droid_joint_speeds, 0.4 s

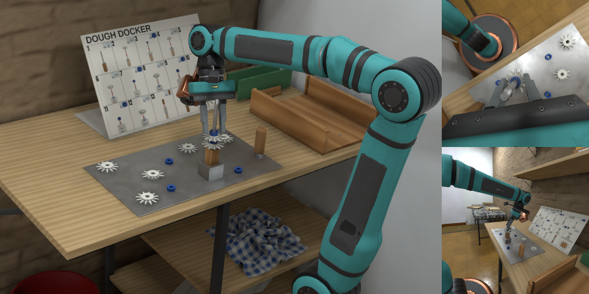R joints -11 -14 115 12 100 31, 417 118 964, -38 14 -91, 34 94 0, 34. Camera -871 1191 1820, 67 -57 -48, -61 -79 8

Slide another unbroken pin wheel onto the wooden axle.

[0.14, 0.15, -0.17, 0.05, 0.01, 0.11, 0.69]
